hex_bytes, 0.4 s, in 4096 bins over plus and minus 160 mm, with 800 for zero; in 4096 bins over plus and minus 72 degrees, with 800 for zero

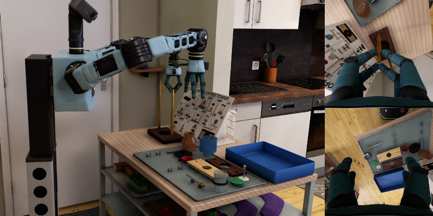R 136 296 1528, 0 100 0, -17 0 98, 112, tips 19 -66 131, 19 66 131, -19 66 131, -19 -66 131. L 69 391 2082, 0 100 1, -100 0 0, 8, tips 19 12 131, 19 -12 131, -19 -6 129, -19 6 129. Base. Camera 1509, 1 23 97, 100 -3 0

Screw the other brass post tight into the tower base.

8008008008008008000008008008008008008008008008008008008008078588007FC7FD5B9E0A80183D7F98007BE7FE8007C27FB80083D7FA800800800
